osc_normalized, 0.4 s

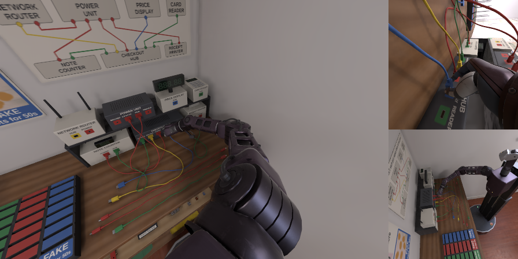R 563 -398 45, 67 -24 -70, 35 94 2, 8, tips 13 24 105, 13 53 106, 6 37 53, -8 36 47, -18 35 43. Base. Head -52 45. Camera 101 -68 623, 44 -56 -71, -79 -61 0

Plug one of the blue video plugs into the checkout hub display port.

[0.041, -0.017, 0.000, -0.016, 0.005, 0.015, 1.00, 0.000, 0.000, 0.000, 0.000, 0.000, 0.000, 0.000, 0.000, 0.000, 0.000, 0.000, 0.000, 0.000, 0.000, 0.000, 0.000, 0.000, 0.000, 0.000, 0.000]
